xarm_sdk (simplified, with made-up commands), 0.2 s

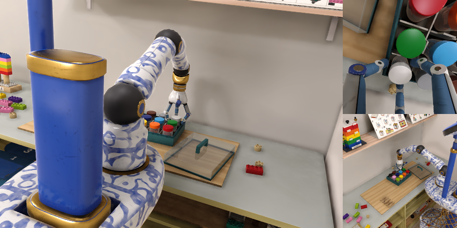R 662 50 68, -1 0 -100, 16 99 0, 51, tips 0 -36 146, 30 17 146, -27 15 145. Base. Camera -629 -380 625, 88 31 -36, 37 -93 10
arm.set_servo_cartesian([662.2, 50.3, 68.3, -179.7, -0.4, 170.6])
arm.set_gripper_position(307)
arm.move_thumb(0.0, -35.8, 145.8)
arm.move_index(29.9, 16.9, 146.3)
arm.move_middle(-26.7, 15.3, 145.0)
base.move(0.0, 0.0, 0.0)

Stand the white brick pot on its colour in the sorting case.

arm.set_servo_cartesian([662.4, 50.4, 74.5, -179.8, -0.4, 170.6])
arm.set_gripper_position(351)
arm.move_thumb(0.0, -38.4, 146.2)
arm.move_index(30.9, 17.6, 146.3)
arm.move_middle(-34.2, 19.8, 146.6)
